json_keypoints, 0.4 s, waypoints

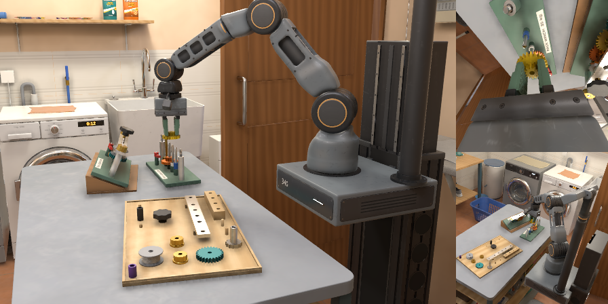R 429 -334 152, 0 1 -100, 99 -17 0, 22. Base. Camera 804 1060 439, -36 -90 -24, -93 38 0
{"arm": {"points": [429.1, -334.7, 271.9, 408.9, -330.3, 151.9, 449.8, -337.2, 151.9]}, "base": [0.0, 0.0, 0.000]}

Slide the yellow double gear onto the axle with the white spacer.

{"arm": {"points": [425.1, -346.2, 251.6, 415.8, -344.4, 131.6, 435.5, -347.7, 131.7]}, "base": [0.2, 0.0, 0.000]}
